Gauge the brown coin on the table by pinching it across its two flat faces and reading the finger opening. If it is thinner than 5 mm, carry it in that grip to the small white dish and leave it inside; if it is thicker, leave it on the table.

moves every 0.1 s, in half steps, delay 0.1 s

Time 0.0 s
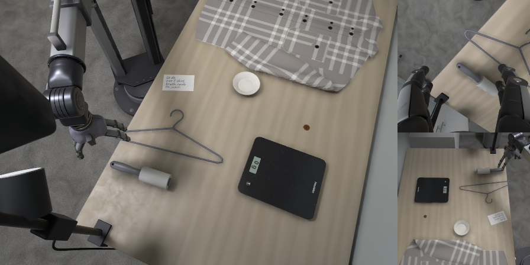C567 R419693326500600500592500538126t518426647i518574647m482574647r482426647e416632350

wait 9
R506500499500502500500
R529500492498512498500t500506500i500494500m500494500r500506500
R560500483495522495500t500512500i500489500m500489500r500511500
R593500476492534491500t500511500i500489500m500489500r500511500
R615498473492542490500t500509499i500490499m500490499r500511499
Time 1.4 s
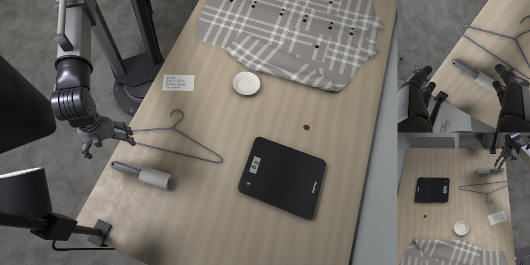C567 R431693322503600496597498524111t518437647i518564647m482564647r482436647e425632349

R622498476491546488500t500506500i500489500m500489500r500511500
R626496479493546485500t500505500i500489500m500489500r500511500
R625496483495546485500t500506500i500488500m500488500r500512500
R626496487496546482500t500507500i500489498m500489498r500511498
R623494492496544482500t500508500i500489494m500489494r500511494
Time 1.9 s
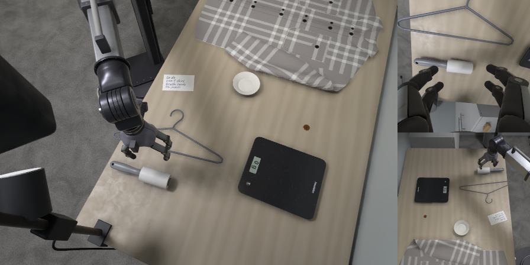C567 R464692317512599488598487484084t518447647i518547646m482547646r482453646e449632348

R624494496498544480500t500508500i500488488m500488488r500512487
R627494501500544480500t500508498i500487486m500487486r500512486
R626492506502542479500t500509494i500489490m500489490r500511490
R625492510504542479500t500509491i500490495m500490495r500511496
R627492512506542478500t500510487i500492498m500492498r500508498
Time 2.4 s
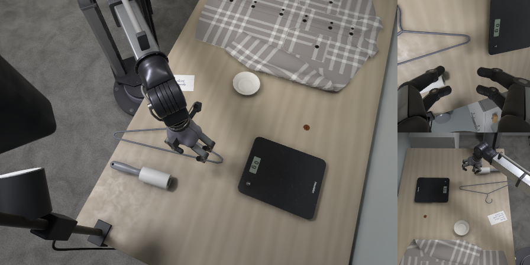C567 R497691318522596481580471448052t518461641i518528631m482528631r482472631e472632352

R622492517508540478500t500511489r500504499
R625490520507542476500t500509493r500502499
R622488525509540476500t500508497r500501500
R621488529511538475500t500497502i500497499m500497499r500503499
R622490533513540477500t500506497i500487494m500487494r500513494
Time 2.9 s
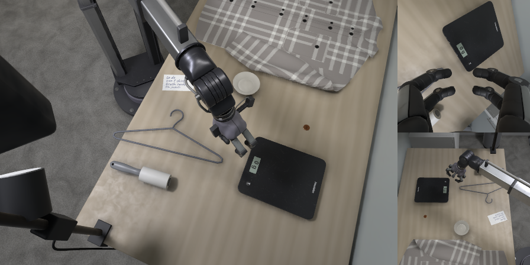C567 R530688323534591479549463421033t518473631i518523630m482523630r482477630e495632357

R618488536515538476500t500502500i500499500m500499500r500501500
R617488538515536476500t500510497i500494498m500494498r500507498
R619486542517536476500t500501501i500507503m500507503r500493503
R616486547519536475500r500495502
R615486551521536475500
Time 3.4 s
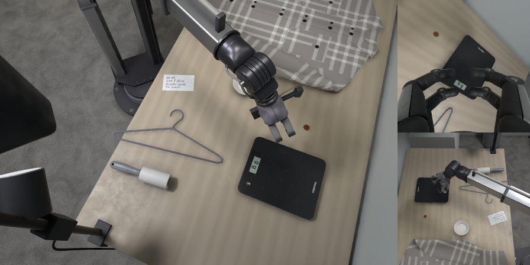C567 R561685334546586478512470405026t518478630i518520630m482520630r482480630e517632366

R609486552522534477500
R610486554522534477500
R611486560524534477500
R607486561526532478500
R585488551521526481500
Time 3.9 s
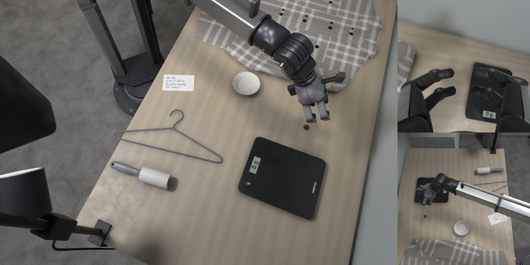C567 R590681349556581480478491403030t518477631i518523630m482523630r482477630e537632378

R561490538515518486500
R531494522509510492500
hold
hold
hold
R500500500
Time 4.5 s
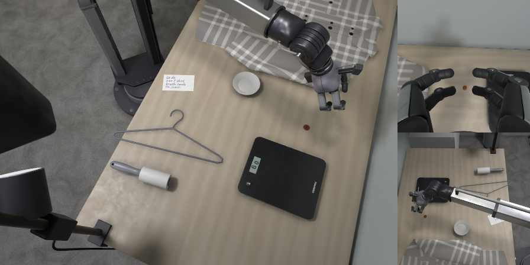C567 R598680354559578481469500405030t518477631i518523630m482523630r482477630e543632382

hold
R500506500
R500516500e500516498
R500528500e500528498
R500538500e500538498
R500548500e503544497
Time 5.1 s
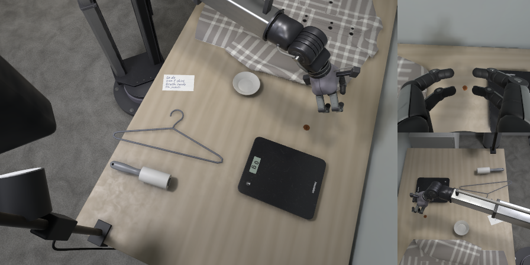C567 R598685354559578481469500405030t518477631i518523630m482523630r482477630e543637382

R500558500e507546496
R500560500e507546496
R500556500e503546497
R500554500e502546498
R500554500e500546500
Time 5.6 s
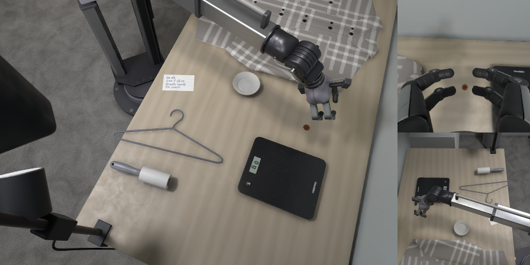C567 R598698354558580481469500405030t518477631i518523630m482523630r482477630e544649382

R500552500e500546500
R502554500e502546500
R500554500e502546498
R500556500e502546498
R500552500e500546500
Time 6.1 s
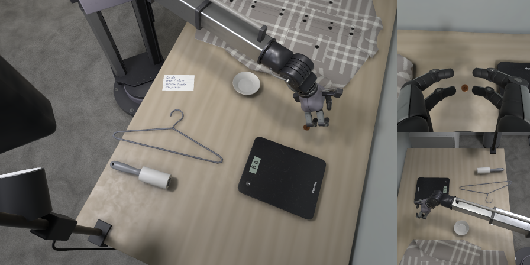C567 R598711354558580481469500405030t518477631i518523630m482523630r482477630e544662382

R500554500e502546500
R500554500e502546500
R500554500e502546500
R500554500e502546500
R500550500e500546500
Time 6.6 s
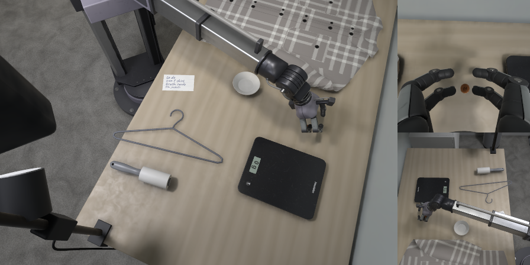C567 R598723354558579481469500405030t518477631i518523630m482523630r482477630e544674382

R500542500e494546501
R500530500e494536501
R500516500e498518500
R500504500
hold
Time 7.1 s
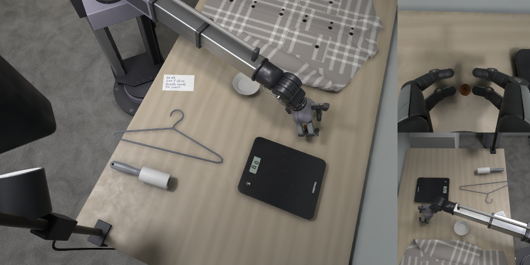C567 R599730354559578481469500405030t518477631i518523630m482523630r482477630e543682382

hold
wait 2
R500504500501500504500
R500508498504500507500
R502512498504500509500
R502512498504500509500
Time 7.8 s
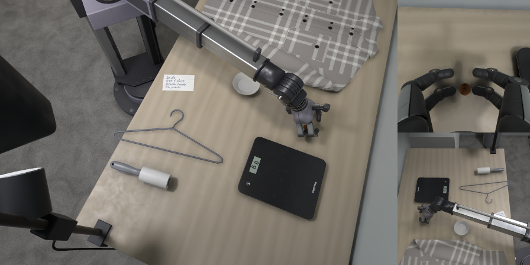C567 R598731354556581482469500405030t518477631i518523630m482523630r482477630e545681381

R502512502502500510500
R502512500502500510500
R500512500502500508500
R500498500500500498500r500499501
R498496500m500500502
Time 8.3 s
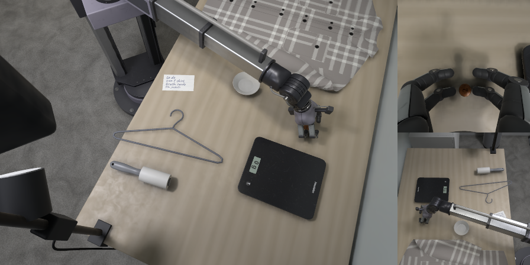C567 R599733354551584483469499405030t518477631i518523630m482523629r482478629e548682380

hold
Rm500501502r500498502
R500500498500500498500
hold
Rt500505500i500495500m500496500r500505500
Rm500495500
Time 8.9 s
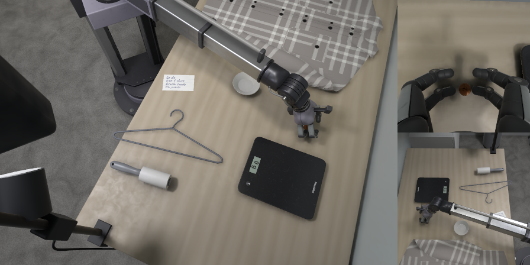C567 R598733354552584483469500405030t518477631i518523630m482522631r482477631e547681380

Rt500505500m500495500
Rt500503500i500495500m500495500r500505500
Rt500502500i500496500m500495500r500505500
Rt500502500
Rt500503500i500498500m500500499r500500499
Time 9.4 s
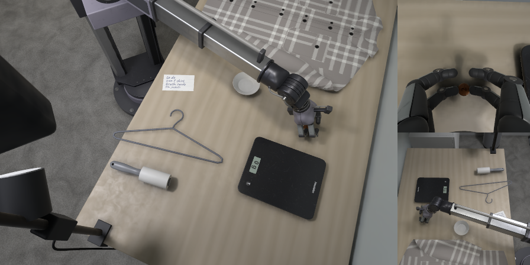C567 R598733354552584483469500405016t518483631i518515630m482517631r482483631e547681380

Rt500500499i500498499m500496498r500504498
Rt500501498i500495497m500493496r500507496
Rt500502498i500493497m500491496r500509496
Ri500494497
Rt500502499i500497499
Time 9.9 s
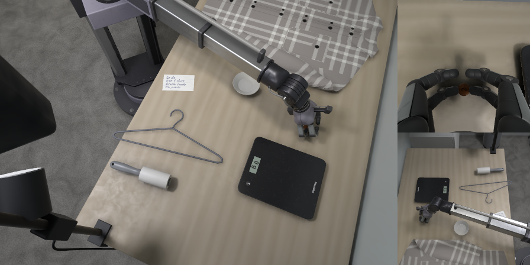C567 R599733354552584483469500405006t518486629i518509627m482517631r482483631e547681380

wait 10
R500496500
R500484500e500486502
R500468500e500468500
R500452500e498458502
R500446500e497454503
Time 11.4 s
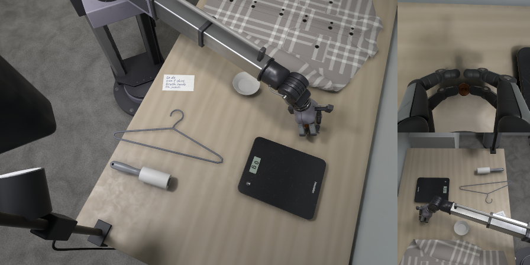C567 R599728354553583483469500405005t518487628i518508627m482517631r482483631e547676380

R500448500e498452500
R500462500e502460500
R500478500e504476499
hold
hold
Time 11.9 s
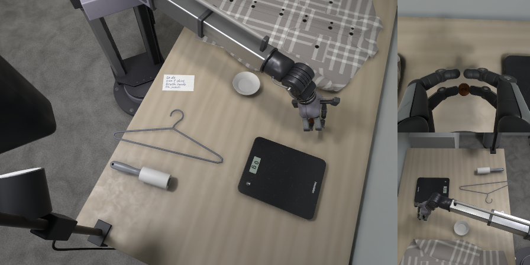C567 R599719354553583483469500405005t518487628i518508627m482517631r482483631e547667380

hold
hold
R476500491
R447500481t500499500i500501500
R416500473502502500500m500492496r500508496
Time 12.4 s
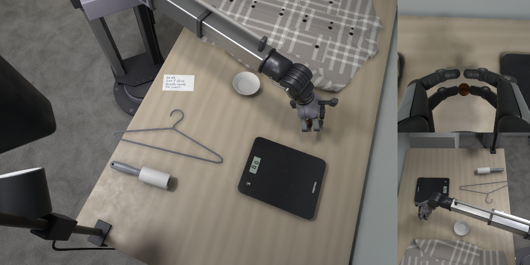C567 R593719352553583483469500405005t518487628i518508627m482517631r482483631e542668379

R401500468
R393500468i500501501
R391500468502502500500t500500501r500508497
R388500473
R391500478
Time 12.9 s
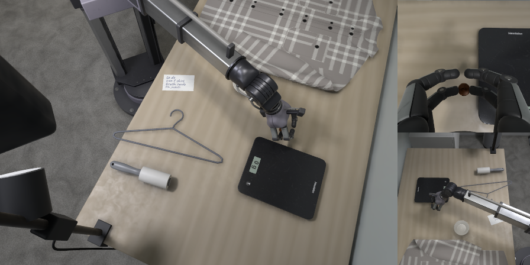C567 R566719344553583483468502405007t518486629i518509628m482517631r482483631e517668373

R389500481500502500500m500493497
R388498483502502498500r500507496
R387498487
R388498491
R386498494500502498500
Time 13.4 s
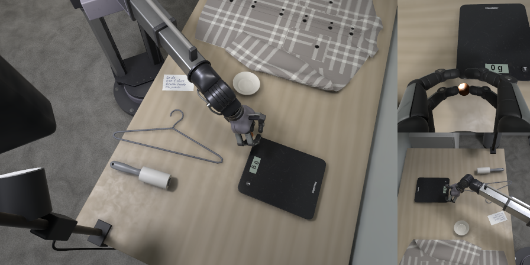C567 R537718340554583483467503406007t518486629i518509628m482517631r482483631e489668371

R385498498
R388498504502502498500t500499500
R389498505
R388496510499502496500
R388496514
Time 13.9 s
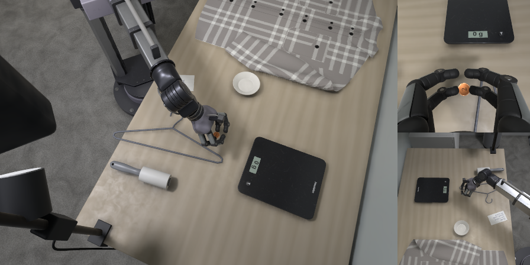C567 R507717341556581483466504406008t518485629i518509628m482517631r482483631e461668374

R390496520499502496500
R388496522499502496500
R389494528497502497500
R392494531497500495500
R393494535497502495500
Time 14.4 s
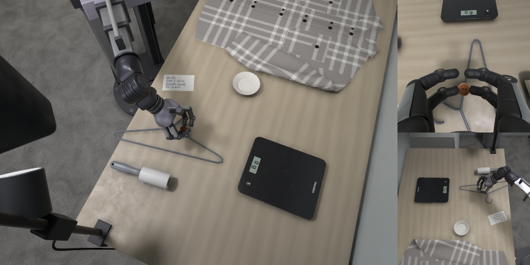C567 R478716347559578481465504406008t518485629i518509628m482517631r482483631e434668383

R392492540497502495500
R397492547495502495500
R398492550495502495500
R402492556495502495500
R408490557495502495500
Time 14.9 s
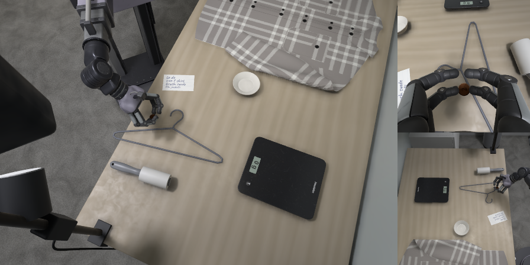C567 R451713359563574477463502407008t518485629i518509628m482517631r482483631e409668398

R425492549495502495500
R447494538495502497500
R474498520498500498500
hold
hold
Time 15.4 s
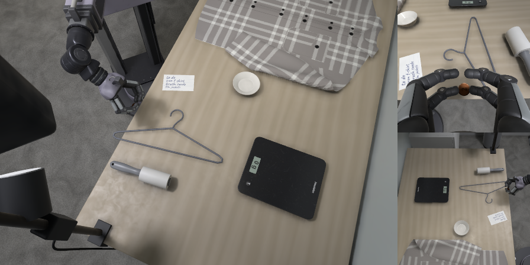C567 R439712367565571474463500407008t518485629i518509628m482517631r482483631e398668408

hold
R500500500
hold
R500504500
R500518500e500518500
R500536500e500534500
R500550500e502544500
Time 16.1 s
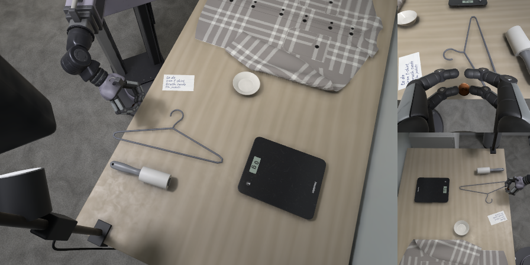C567 R439714367565571474463500407008t518485629i518509628m482517631r482483631e399671408

R500556500e504546499
R500558500e503546497
R500554500e502546500
R500542500e496546501
R500526500e497532503
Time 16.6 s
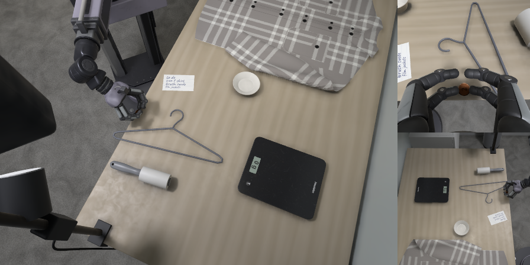C567 R439727367564572474463500407008t518485629i518509628m482517631r482483631e399684408

hold
hold
hold
hold
hold
R496502501
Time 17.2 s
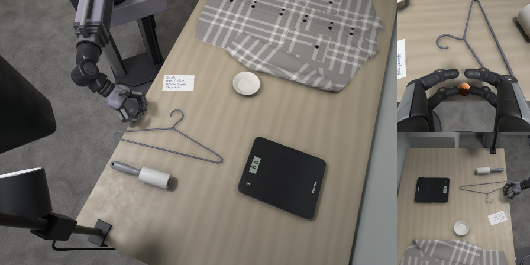C567 R439729367565571474463500407008t518485629i518509628m482517631r482483631e399685408

R493504504500500502500
R491504504501500504500
R491504504
R491504504503502503500
R491506506
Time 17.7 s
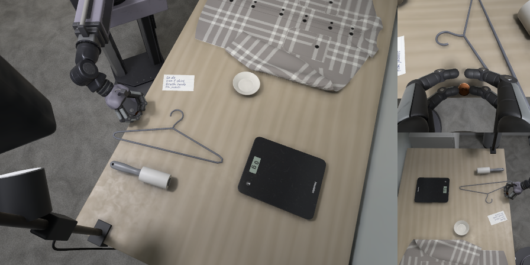C567 R437730368563573474462500407008t518485629i518509628m482517631r482483631e398685409

R491504506501500504500
R491504504501500504500
R493506504
R498506500503500503500
R500506500503500505500
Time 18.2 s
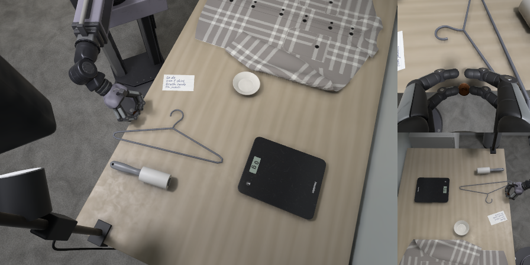C567 R435731369561575474462500408008t518485629i518509628m482517631r482483631e397685410

R502506500
R500500500500500500500r500507497
hold
hold
hold
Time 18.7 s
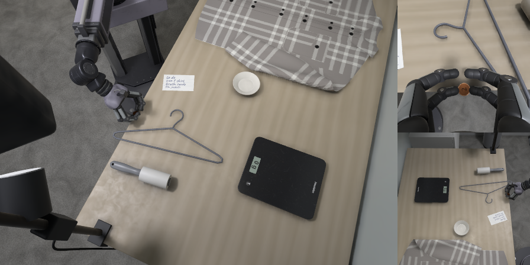C567 R435732369560576475462500408008t518485629i518509628m482517631r482483630e398685409

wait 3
Ri500502500m500494497r500506497
R500498500t500497501i500506502m500498499r500502499
R500496500500500498500t500495502i500510503m500502500r500498500
R498494500495498497500t500495501i500510502m500503500r500497500
R490496502484486501500t500497501m500504500r500496500
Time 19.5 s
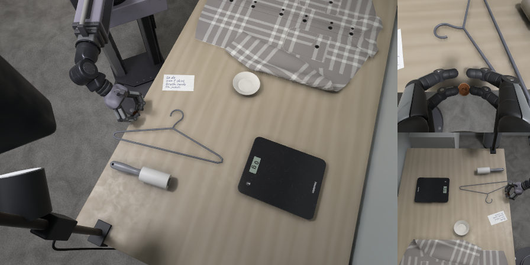C567 R435732369561575475462500408018t518482630i518516630m482518630r482483630e397685410

R482498504471470508500m500502500
R480500502457450517500r500499500
R480500502442434527500
R484502499434424535500
R487506497434422537500
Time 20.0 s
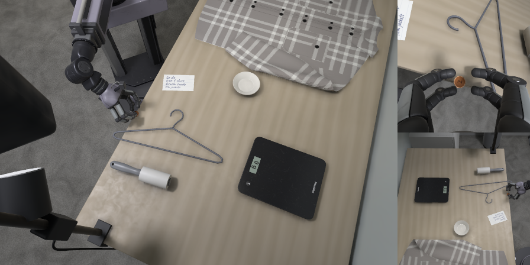C567 R431731370561574472503463407025t518480631i518521630m482520631r482479631e394685412

R490510492437420540500
R492514490443424539500
R496512489458440532500
R497512488471458527500
R504514489488478521500
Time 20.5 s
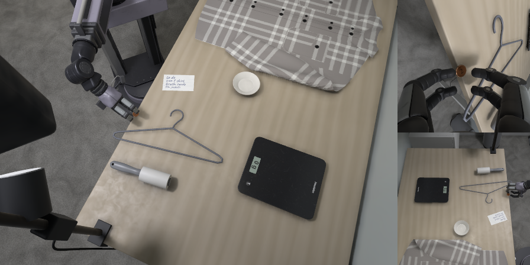C567 R428734367554579472565439455025t518480631i518521630m482520631r482479631e395685410

R509516492501492516500
R511514494506500511500
R511508496
R510502498
R506498499
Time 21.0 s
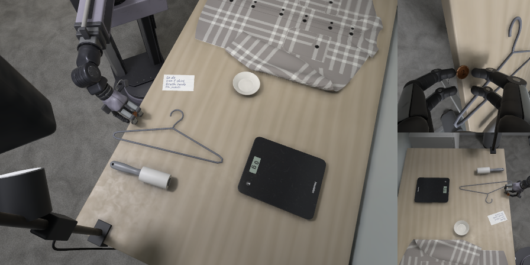C567 R430737366547584474574446460025t518480631i518521630m482520631r482479631e400685406

R502494500497500495500
R500488500494500491500
R500484500494500489500
R500484500493500487500
R500484500496500489500t500501499
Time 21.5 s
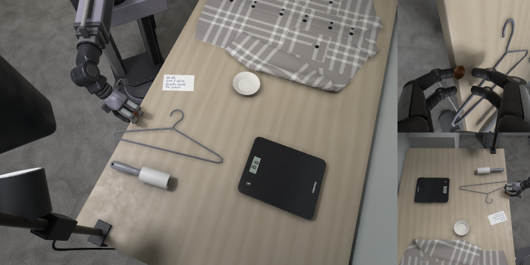C567 R431735365552580471570440462026t518479631i518521630m482520631r482479631e397685409

R500488500496500491500
R502492500t500502499
hold
hold
Rt500499500
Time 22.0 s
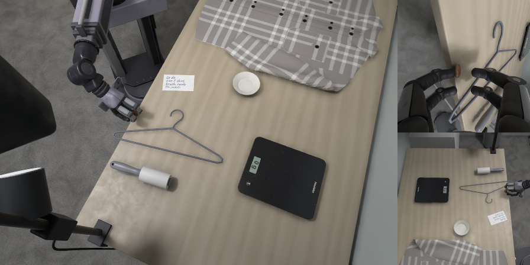C567 R431732365557576469567435463025t518480630i518521630m482520631r482479631e396685409

Rt500502500i500498500m500497500r500503500
Rt500504500i500495500m500495500r500505500
Rm500495500r500505500
Rt500504500i500495500m500495500r500505500
R500502500500500502500t500503500i500495500m500495500r500505500
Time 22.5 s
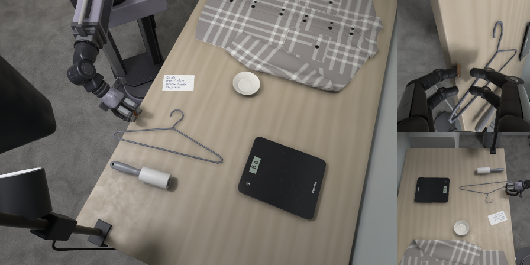C567 R431732365557576469567435463017t518484630i518517630m482516631r482484631e396685409

Ri500495500m500495500r500505500
R500502500500500502500t500503500i500495500m500495500r500505500
R500504500502500502500t500503500i500495500m500495500r500505500
R500504500502500502500t500504500i500495500m500495500r500505500
R500502500500500502500t500504500i500495500m500495500r500505500
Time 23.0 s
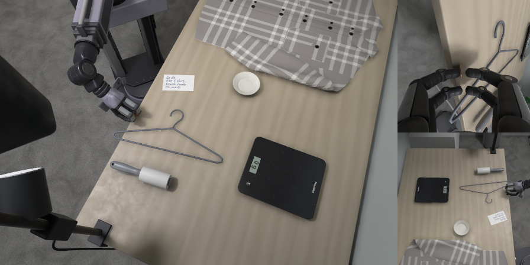C567 R431733365556578470568437463006t518488631i518510630m482509631r482491631e397685409

R500502500t500504500i500495500m500496500r500504500
Rt500504500
Rt500500499i500498499m500497498r500503498
Rt500502497i500495496m500494496r500506496
Rt500504496i500492494m500491494r500509494
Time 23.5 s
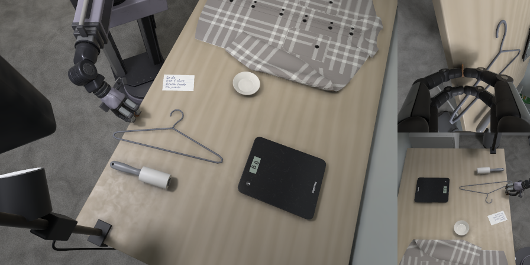C567 R431733365555578470569437463000t518491631i518506631m482506631r482494631e397685409

hold
Rt500505498i500493496m500491495
R500500500
R500490500e500490498
R500474500e500474498
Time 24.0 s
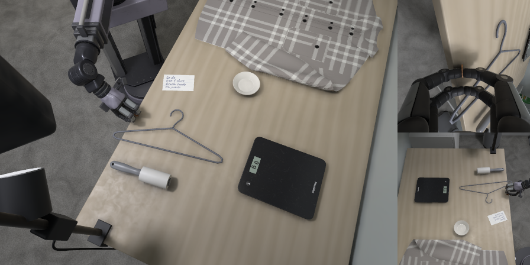C567 R431733365555578470569437463000t518492630i518505630m482506630r482494630e397685409

R500456500e498460500
R500446500e496454501
R500442500e496454501
R500444500e498454500
R500452500e502456498
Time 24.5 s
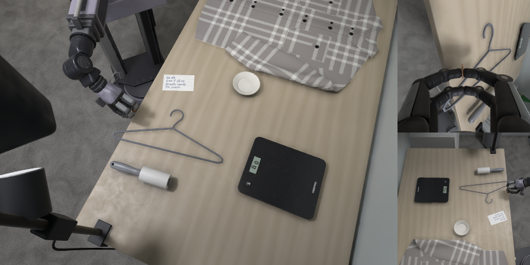C567 R431722365556577469568436463000t518492630i518505630m482506630r482494630e396673409

R500464500e505458495
Re503478495
hold
R500502500
hold
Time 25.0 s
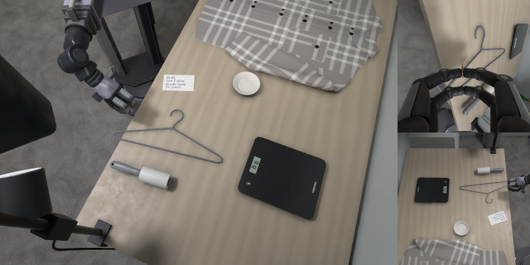C567 R431716365555578470569437463000t518492630i518505630m482506630r482494630e397668409

hold
R526502496497492505500
R552504495494484510500
R581506495490478512500
R596506498486472513500
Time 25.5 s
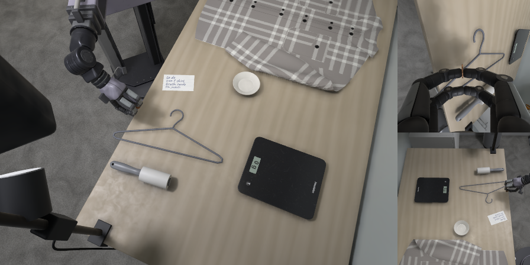C567 R440717365553580472575440472000t518492630i518505630m482506630r482494630e405668407

R602508501485470514500
R603506504485470514500
R606504510485470514500
R603504513484470512500
R601504515484470510500
